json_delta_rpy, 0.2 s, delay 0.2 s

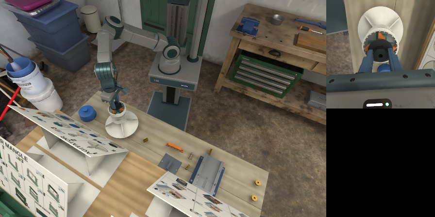R 558 -180 217, 0 0 -100, 99 -10 0, 31. Camera 1052 182 956, -57 -13 -81, -24 97 2

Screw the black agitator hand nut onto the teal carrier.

{"arm": {"position": {"x": 0.2, "y": -0.1, "z": 0.4}, "rotation": {"roll": 0.5, "pitch": 0.0, "yaw": -22.6}, "grip": 0.00}}
